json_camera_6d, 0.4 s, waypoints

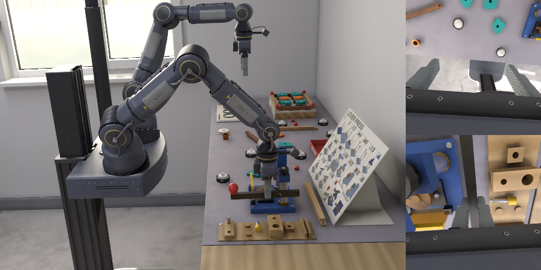R 213 192 1427, 6 94 34, -4 35 -94, 14. L 168 -264 1753, 5 94 34, -4 34 -94, 110. Base. Camera 772, -5 -94 -34
{"right": {"position": [0.213, 0.192, 1.427], "rotation": [0.998, -0.039, -0.057, -0.040, 0.345, -0.938], "gripper": 0.014}, "left": {"position": [0.168, -0.264, 1.753], "rotation": [0.998, -0.034, -0.050, -0.035, 0.345, -0.938], "gripper": 0.110}, "base": [0.000, 0.000, 0.000]}

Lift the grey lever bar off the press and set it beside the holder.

{"right": {"position": [0.214, 0.240, 1.438], "rotation": [0.998, -0.035, -0.056, -0.041, 0.340, -0.939], "gripper": 0.000}, "left": {"position": [0.167, -0.264, 1.753], "rotation": [0.998, -0.035, -0.050, -0.035, 0.345, -0.938], "gripper": 0.110}, "base": [0.001, 0.000, 0.000]}
